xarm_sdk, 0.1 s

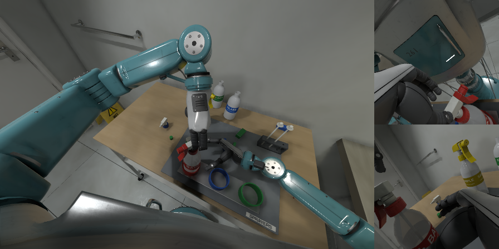R 346 -9 946, -36 88 -31, 93 38 0, 90, tips 15 -7 124, 21 99 125, 5 98 126. L 324 32 1090, 0 0 -100, 94 34 1, 36, tips 18 -22 124, 20 -74 125, 4 -72 125. Base. Camera 129 15 1396, 61 12 -78, 20 -98 0
right.set_servo_cartesian([346.1, -9.2, 945.7, 179.8, -72.0, 112.4])
right.set_gripper_position(797)
right.move_thumb(14.7, -6.6, 124.4)
right.move_index(21.2, 99.0, 125.3)
right.move_middle(4.7, 97.9, 125.8)
left.set_servo_cartesian([324.0, 32.5, 1090.2, 179.7, 0.0, 110.1])
left.set_gripper_position(321)
left.move_thumb(17.7, -21.7, 124.3)
left.move_index(20.4, -74.3, 125.1)
left.move_middle(3.9, -71.5, 125.1)
base.move(0.0, 0.0, 0.0)

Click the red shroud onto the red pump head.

right.set_servo_cartesian([349.1, -18.4, 948.6, 179.9, -72.1, 112.4])
right.set_gripper_position(800)
right.move_thumb(15.1, -6.1, 124.6)
right.move_index(21.2, 99.6, 125.2)
right.move_middle(4.8, 98.9, 125.8)
left.set_servo_cartesian([323.9, 32.6, 1090.8, 179.7, 0.0, 110.1])
left.set_gripper_position(335)
left.move_thumb(15.5, -20.5, 124.3)
left.move_index(20.5, -73.9, 124.9)
left.move_middle(3.9, -72.5, 125.1)
base.move(0.0, 0.1, 0.0)
